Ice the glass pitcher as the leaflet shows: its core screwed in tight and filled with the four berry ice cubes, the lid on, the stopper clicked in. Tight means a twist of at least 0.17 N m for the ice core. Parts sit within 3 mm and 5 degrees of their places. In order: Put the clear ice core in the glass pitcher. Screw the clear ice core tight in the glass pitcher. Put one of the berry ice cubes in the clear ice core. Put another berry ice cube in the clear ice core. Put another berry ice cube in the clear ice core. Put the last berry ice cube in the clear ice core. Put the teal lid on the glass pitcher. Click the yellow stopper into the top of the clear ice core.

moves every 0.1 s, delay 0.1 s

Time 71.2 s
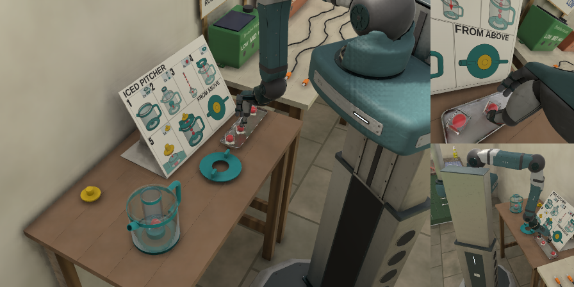C541 R524730545474597497487500599042t515518624i521575626m504575625e543592522

R500507500500499499500
R500514500500497498500t500505500i500494500m500495500
R500518499501497498500
R501517499t500505500i500494500m500495500
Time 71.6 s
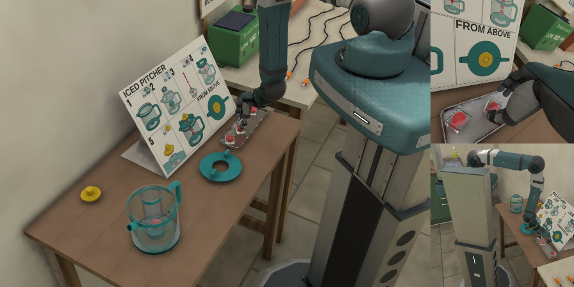C541 R524733545476597496486500599040t515519624i521574626m504574625e543595522

R501510500t500504500i500493500m500495500
R500503501500500500500t500504500i500494500m500495500
Rt500504500i500493499m500495500
Rt500499500i500499499m500495500
